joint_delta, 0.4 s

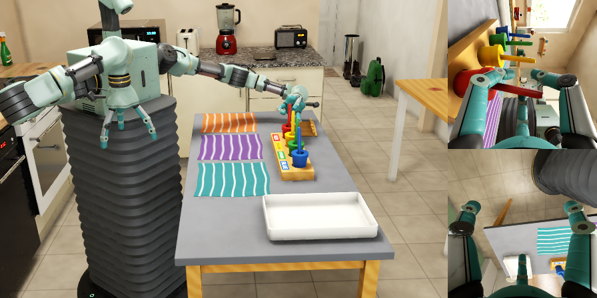R joints 102 56 -73 131 -116 133 120, 342 -248 252, 0 0 -100, 0 100 0, 142, tips 0 -82 147, 71 41 147, -71 41 147. L joints 40 64 -46 45 -50 113 -114, 493 459 137, 39 -92 0, 46 19 87, 35, tips 0 25 146, 21 -11 145, -24 -13 146. Torso joints 387. Base. Camera 1314 -1033 739, -56 72 -41, 80 60 -3

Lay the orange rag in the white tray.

L509503495481486528486518t500509501i509494502m494496500 B500500500
